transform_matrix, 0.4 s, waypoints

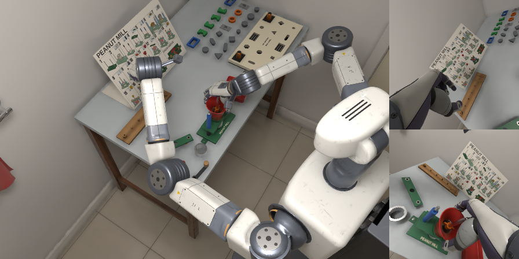R 561 -142 146, 0 0 -100, 98 19 0, 79, tips 15 0 125, 24 95 125, 7 93 126, -10 42 56, -22 42 51. L 729 44 302, 0 0 -100, -94 33 0, 16, tips 15 -25 125, 15 -69 126, 6 -43 74, -10 -40 66, -21 -39 59. Base. Camera 45 480 1268, 38 -36 -85, -71 -70 -2
right matrix: -0.194 0.981 0.003 0.561 0.981 0.194 -0.001 -0.142 -0.001 0.002 -1.000 0.146; gripper: 0.079; thumb: 0.015 0.000 0.125; index: 0.024 0.095 0.125; middle: 0.007 0.093 0.126; ring: -0.010 0.042 0.056; little: -0.022 0.042 0.051
left matrix: -0.333 -0.943 -0.003 0.729 -0.943 0.333 -0.001 0.044 0.002 0.002 -1.000 0.302; gripper: 0.016; thumb: 0.015 -0.025 0.125; index: 0.015 -0.069 0.126; middle: 0.006 -0.043 0.074; ring: -0.010 -0.040 0.066; little: -0.021 -0.039 0.059
base: 0.000 0.000 0.000

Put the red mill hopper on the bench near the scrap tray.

right matrix: -0.194 0.981 0.003 0.561 0.981 0.194 -0.001 -0.140 -0.001 0.002 -1.000 0.157; gripper: 0.064; thumb: 0.016 0.013 0.126; index: 0.024 0.087 0.126; middle: 0.007 0.090 0.125; ring: -0.010 0.044 0.055; little: -0.021 0.041 0.052
left matrix: -0.333 -0.943 -0.003 0.729 -0.943 0.333 -0.001 0.043 0.002 0.002 -1.000 0.302; gripper: 0.015; index: 0.015 -0.068 0.125; middle: 0.006 -0.044 0.074; ring: -0.010 -0.041 0.065
